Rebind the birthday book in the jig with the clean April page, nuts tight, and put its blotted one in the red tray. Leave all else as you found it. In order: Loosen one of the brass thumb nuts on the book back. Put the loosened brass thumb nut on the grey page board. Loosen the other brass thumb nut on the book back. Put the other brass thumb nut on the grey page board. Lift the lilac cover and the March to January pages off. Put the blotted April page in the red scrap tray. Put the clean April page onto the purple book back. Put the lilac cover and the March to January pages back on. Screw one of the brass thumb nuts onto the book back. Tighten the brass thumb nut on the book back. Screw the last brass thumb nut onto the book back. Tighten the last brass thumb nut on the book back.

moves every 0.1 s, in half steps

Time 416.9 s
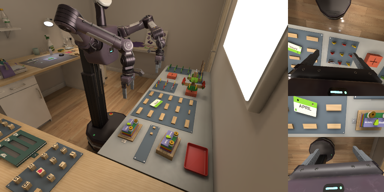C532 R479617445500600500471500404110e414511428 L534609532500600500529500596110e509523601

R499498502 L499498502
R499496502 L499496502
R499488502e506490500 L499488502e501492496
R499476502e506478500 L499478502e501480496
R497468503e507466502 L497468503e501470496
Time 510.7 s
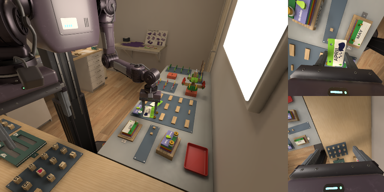C532 R444561309500600500447500415110e378456311 L514624409500600500401500514056e448571471

L594498549500476500500
L592500549502478499500
L592500549501478498500
L594498549499478498500
L594498549500476500500
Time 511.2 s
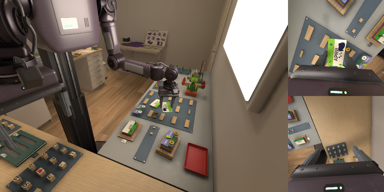C532 R444561309500600500447500415110e377456311 L540624422500600500400500492056e460569463

L592498547500478500500
L582498542499480498500
L564498533499484498500
L536498521
L509496510501498498500
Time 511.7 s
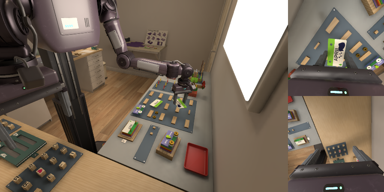C532 R445561309500600500447500415110e377456311 L560624431499600500403499476056e474565458

hold
L496498501
hold
hold
L500500500
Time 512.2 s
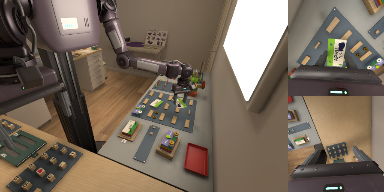C532 R444561309500600500447500415110e377456311 L560624431500600500403500476056e474565459

hold
L498500501
hold
hold
hold
B500502497
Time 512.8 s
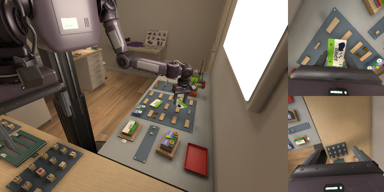C532 R444561309500600500447500415110e377456311 L560624431500600500403500476056e474565459

B501505488
B504509476
B506514463
B508519451
B509522442
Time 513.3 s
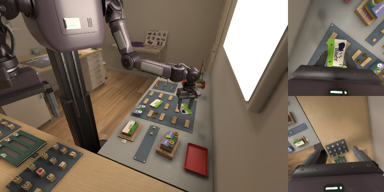C532 R436561309500600500438500422110e370456318 L564624417500600500401500486056e482565454

B511525436
B512527430
B512528427
B512528426
B512527427
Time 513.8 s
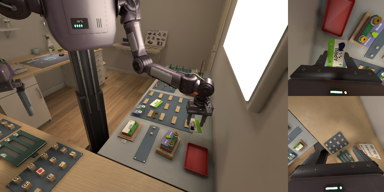C532 R416561313500600500419500441110e355456339 L569624383500600500401500513056e500565440

B511525432
B510523438
B509521446
B507517456
B505513467
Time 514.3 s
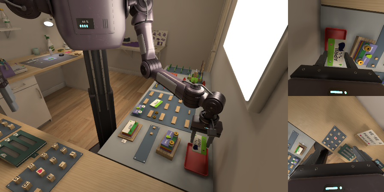C532 R400561320500600500407500462110e347456359 L565625352500600500407500537056e511565425

B503508479
hold
hold
hold
hold
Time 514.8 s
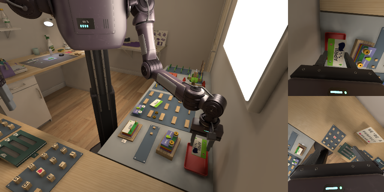C532 R398561321500600500407500464110e346456363 L564624349500600500408500539056e512565423

hold
hold
L504522505
L507544508500498500500
L507558510
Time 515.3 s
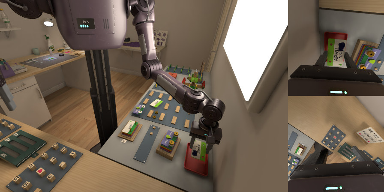C532 R399561321500600500407500464110e346456363 L565631350500600500408500538056e511565422

L507562510500498500500
L507560510
L507552508498498501500
L504544505
L501536504
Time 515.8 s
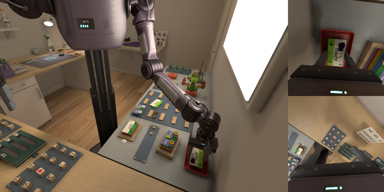C532 R399561321500600500407500464110e346456363 L567646352500600500407500537056e512564418

L501524502
L499514502500500500507
L501506502
hold
hold
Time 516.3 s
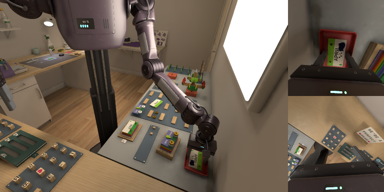C532 R399561321500600500407500464110e346456363 L567649352500600500407500537063e513563417

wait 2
L499498502
hold
L499490502
L501466502
L501440504
L499424504
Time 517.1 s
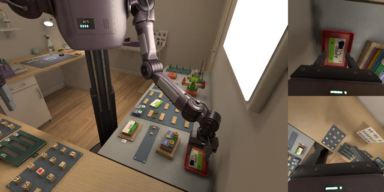C532 R399561321500600500407500464110e346456363 L567642352500600500407500537063e511564419

L495418504
L481420506500504500500
L461434510500510500500
L432464517502516499500
L408488520502522499503
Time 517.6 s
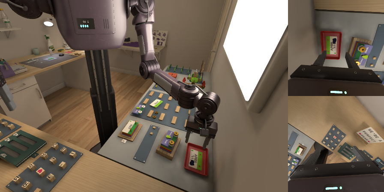C532 R399561321500600500407500464110e346456363 L558624353500600500410501543063e508568429

L396500521500524500500
L396502521501524502500
L398500523501524502500
L400500522500522500500
L400502520500522500500
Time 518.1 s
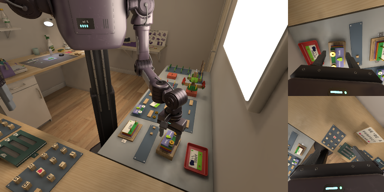C532 R398561321500600500407500464110e346456363 L529624359501600500422501562066e501571444

L400500520501524502503
L400500522501524502500
L400500522501524502500
L402500522500524500500
L404500521500522500500e501498518
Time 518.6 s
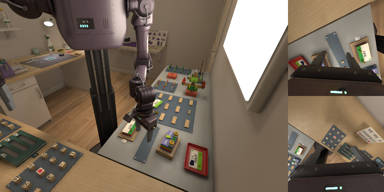C532 R398561321500600500407500464110e346456362 L504624363501600500436500577069e501570453

L414500518501520502500
L433498514501516502500
L465498509
L491500505498502501500
hold
